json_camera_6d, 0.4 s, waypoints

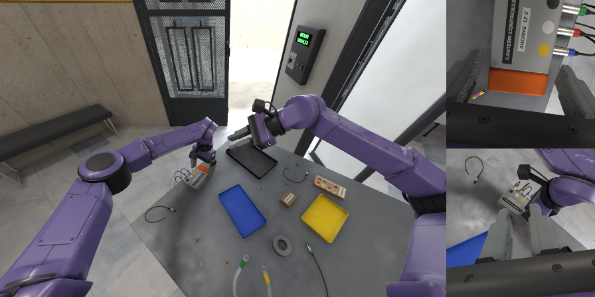R 33 -18 472, -78 34 52, -13 -90 41, 24. L -98 100 690, -16 84 52, -82 -40 40, 92. Base. Head 0 44. Camera 592, 0 -72 -70
{"right": {"position": [0.033, -0.018, 0.472], "rotation": [-0.606, -0.252, -0.755, -0.129, -0.905, 0.406], "gripper": 0.024}, "left": {"position": [-0.098, 0.100, 0.690], "rotation": [-0.546, 0.362, -0.755, -0.823, -0.399, 0.404], "gripper": 0.092}, "base": [0.000, 0.000, 0.000], "head": [0.001, 0.768]}

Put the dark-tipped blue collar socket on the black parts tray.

{"right": {"position": [-0.069, 0.098, 0.495], "rotation": [-0.791, -0.454, -0.411, 0.081, -0.743, 0.665], "gripper": 0.024}, "left": {"position": [-0.105, 0.020, 0.623], "rotation": [-0.546, 0.362, -0.756, -0.823, -0.399, 0.404], "gripper": 0.092}, "base": [0.000, 0.000, 0.000], "head": [0.002, 0.768]}
